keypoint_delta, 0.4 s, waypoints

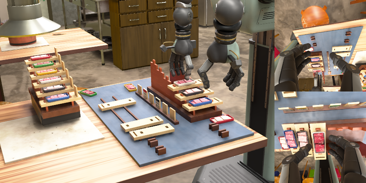R 160 469 1423, -2 100 0, -41 0 91, 47, tips 0 -33 145, 23 32 147, 0 32 146, -23 32 147. L 227 383 1057, -5 97 25, -98 0 -17, 53, tips 0 36 144, 23 -34 146, 0 -34 146, -23 -34 146. Base. Camera 616, -2 35 94, 100 5 0

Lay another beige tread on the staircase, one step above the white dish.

R419477503502499496499499504t500500500i500500500m500500500r500500500 L500500500496500500504500501t500500500i500500500m500500500r500500500 B500500500
